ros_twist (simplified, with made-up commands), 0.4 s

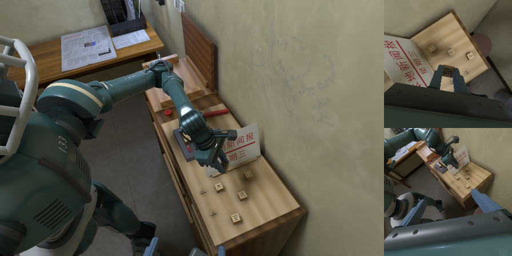R 429 -96 1230, -10 76 -64, 99 5 -10, 110. L 467 225 1020, 41 -2 -91, -23 -97 -8, 25. Base. Camera 497 -215 1697, -18 65 -74, 98 17 -8

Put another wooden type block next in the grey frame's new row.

right_twist: {linear: {x: 0.000, y: 0.000, z: 0.000}, angular: {x: 0.00, y: 0.00, z: 0.00}}
right_gripper: {position: 0.110}
left_twist: {linear: {x: -0.151, y: 0.190, z: 0.094}, angular: {x: 0.40, y: 0.19, z: -0.49}}
left_gripper: {position: 0.000}
cmd_vel: {linear: {x: 0.000, y: 0.000}, angular: {z: 0.000}}
